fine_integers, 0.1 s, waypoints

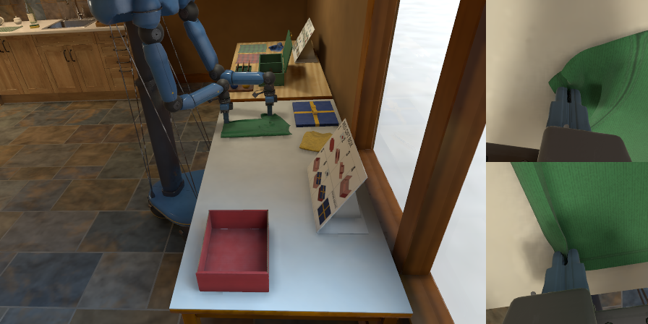R 293 76 16, 0 0 -100, 22 -98 0, 4. L 531 203 20, 0 1 -100, 22 -98 0, 2. Base. Camera 941 -1664 974, -25 79 -56, 96 27 -6
29310,7555,1621,-31196,-3429,-44,384,53094,20270,2016,-31175,-3473,-53,229,0,0,0

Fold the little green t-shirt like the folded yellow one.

29355,7081,2044,-31223,-3419,68,175,53440,18848,3479,-31191,-3437,-38,0,26,32,-4
